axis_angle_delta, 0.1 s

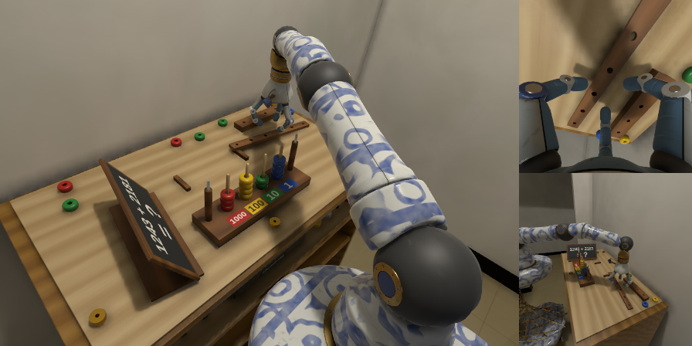R 604 -364 55, 2 3 -100, 99 -12 2, 56, tips 0 -36 137, 31 18 137, -31 18 137. Base. Camera 75 305 570, 49 -59 -64, -71 -70 10

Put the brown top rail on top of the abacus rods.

position: 0.1 -0.2 -0.1; rotation: 0.08 -0.34 -0.94 0.7; gripper: 5.6; thumb: 0.0 0.0 0.0; index: 0.0 0.0 0.0; middle: 0.0 0.0 0.0
base: 0.0 0.0 0.0
